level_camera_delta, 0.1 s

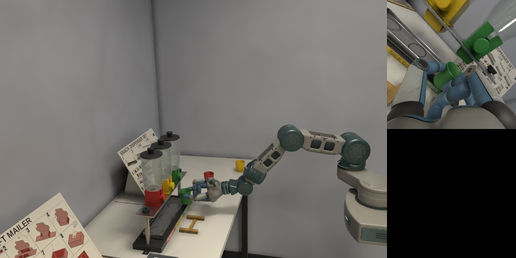R -51 756 1573, -97 19 17, 17 0 99, 47, tips 0 -32 158, -11 0 122, 0 34 160, 24 0 96. Base. Camera 851, -1 28 96, 100 4 0

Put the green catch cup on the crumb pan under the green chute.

R478500503500500500485t500503499i497500495m500495499r500500503 B500500500
